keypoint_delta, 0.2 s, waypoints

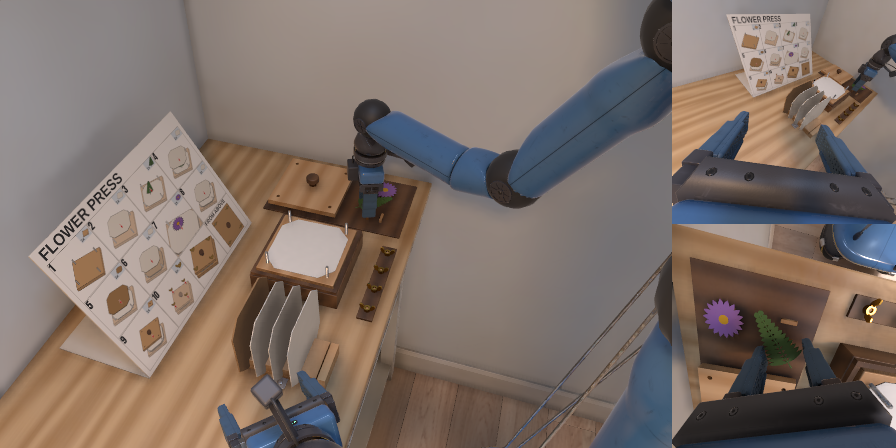R 65 912 1017, -2 100 1, 8 1 -100, 50. L -88 684 398, -39 50 77, 89 0 45, 94. Base. Camera 1757, 0 69 72, 100 0 0

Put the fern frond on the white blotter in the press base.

R499468485467496495509502515 L500500500 B500500500
